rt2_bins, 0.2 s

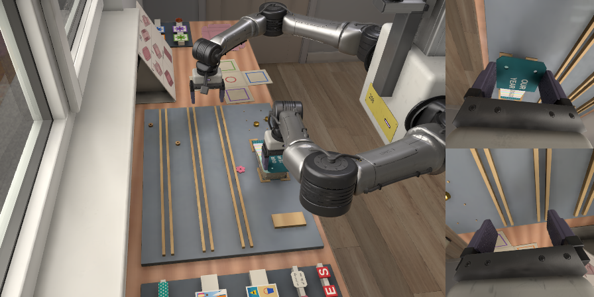R 581 -250 115, 0 0 -100, 100 5 0, 88. L 385 71 102, -1 0 -100, 100 6 -1, 75. Base. Camera 638 891 894, -8 -74 -66, -100 8 3

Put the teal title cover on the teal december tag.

0 128 128 128 128 128 128 16 129 106 124 128 127 126 67 128 128 128
